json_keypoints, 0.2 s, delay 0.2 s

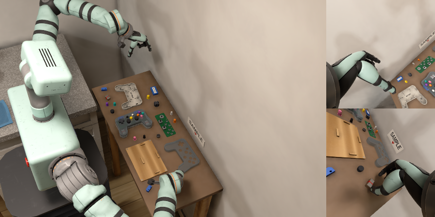R 404 -220 50, -1 0 -100, 80 60 -1, 23, tips 13 14 104, 13 63 105, 5 37 61. L 454 243 367, 0 0 -100, -100 4 0, 54, tips 13 6 105, 13 -85 105, 5 -36 63. Base. Camera 4 -836 1452, 29 55 -78, 90 -43 3
{"right": {"points": [404.3, -220.3, 169.8, 386.4, -233.1, 49.9, 420.6, -207.6, 49.7], "thumb": [12.8, 14.4, 104.3], "index": [13.0, 63.0, 105.0], "middle": [5.2, 36.6, 61.3]}, "left": {"points": [453.6, 243.1, 486.7, 416.5, 244.8, 366.7, 490.7, 242.2, 366.8], "thumb": [12.8, 6.4, 104.5], "index": [13.0, -84.6, 105.1], "middle": [5.2, -36.4, 62.7]}, "base": [0.0, 0.0, 0.000]}

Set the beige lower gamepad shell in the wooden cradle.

{"right": {"points": [403.5, -218.9, 167.2, 386.7, -231.3, 47.3, 419.0, -207.2, 47.1], "thumb": [13.0, 15.3, 104.6], "index": [13.1, 63.6, 105.2], "middle": [5.2, 36.5, 63.0]}, "left": {"points": [447.3, 273.6, 380.7, 410.1, 276.6, 260.8, 484.4, 271.4, 260.7], "thumb": [12.9, 6.6, 104.4], "index": [13.1, -84.6, 105.1], "middle": [5.2, -36.4, 62.9]}}
